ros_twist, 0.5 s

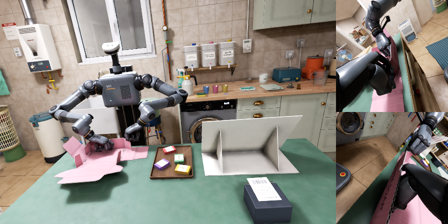R 478 -80 2, 0 1 -100, 5 100 1, 26, tips 18 17 107, 27 76 109, 6 44 75, -13 40 67. L 476 99 49, 2 -15 -99, -17 97 -15, 0, tips 16 -39 107, 24 -50 108, 6 -44 69, -13 -41 62. Base. Camera 1535 336 614, -94 1 -35, 5 99 -10

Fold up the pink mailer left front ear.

right_twist: {linear: {x: 0.000, y: 0.000, z: 0.000}, angular: {x: 0.00, y: 0.00, z: 0.00}}
right_gripper: {position: 0.030}
right_thumb: {thumb_x: -0.002, thumb_y: -0.002, thumb_z: 0.000}
right_index: {index_x: 0.000, index_y: 0.002, index_z: 0.000}
right_middle: {middle_x: 0.000, middle_y: 0.000, middle_z: 0.000}
right_ring: {ring_x: 0.000, ring_y: 0.000, ring_z: 0.000}
left_twist: {linear: {x: 0.011, y: -0.078, z: 0.014}, angular: {x: -0.12, y: -0.01, z: -0.10}}
left_gripper: {position: 0.000}
left_thumb: {thumb_x: -0.001, thumb_y: 0.002, thumb_z: -0.001}
left_index: {index_x: 0.000, index_y: 0.000, index_z: 0.000}
left_middle: {middle_x: 0.000, middle_y: 0.000, middle_z: 0.000}
left_ring: {ring_x: 0.000, ring_y: 0.000, ring_z: 0.000}
cmd_vel: {linear: {x: 0.000, y: 0.000}, angular: {z: 0.000}}
